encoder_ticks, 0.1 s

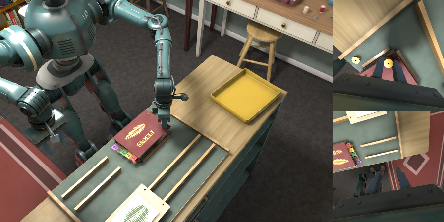R joints -32 131 29 89 -55 82 -163, 465 -378 268, 0 1 -100, 1 -100 -1, 42. L joints 91 6 -103 56 98 -80 92, 566 28 75, 0 1 -100, 66 -75 -1, 25. Torso joints 409. Base. Camera 1084 -568 1085, -42 49 -76, 76 64 0
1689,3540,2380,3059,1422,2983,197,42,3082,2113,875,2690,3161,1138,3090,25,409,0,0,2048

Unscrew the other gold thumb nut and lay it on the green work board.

1689,3539,2380,3059,1421,2984,198,42,3090,2115,861,2693,3181,1149,3399,0,409,0,0,2048
